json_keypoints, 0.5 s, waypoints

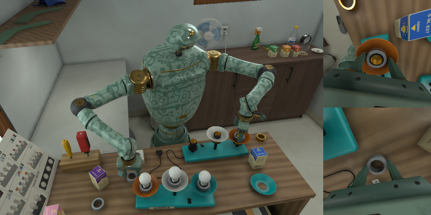R 365 -431 23, -1 0 -100, -50 -87 0, 53. L 474 150 108, 0 0 -100, 69 -72 0, 63. Base. Camera 1027 -581 949, -71 35 -61, 47 88 -3
{"right": {"points": [366.2, -430.9, 143.1, 383.7, -399.0, 23.1, 347.2, -462.2, 23.1]}, "left": {"points": [474.9, 150.3, 228.3, 503.1, 120.3, 108.3, 445.7, 179.7, 108.4]}, "base": [0.0, 0.0, 0.000]}

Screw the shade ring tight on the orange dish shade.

{"right": {"points": [366.3, -430.9, 143.1, 382.6, -401.1, 23.1, 348.6, -460.1, 23.2]}, "left": {"points": [476.5, 150.7, 227.7, 505.8, 133.3, 107.5, 444.6, 166.8, 108.0]}, "base": [0.1, 0.0, 0.000]}
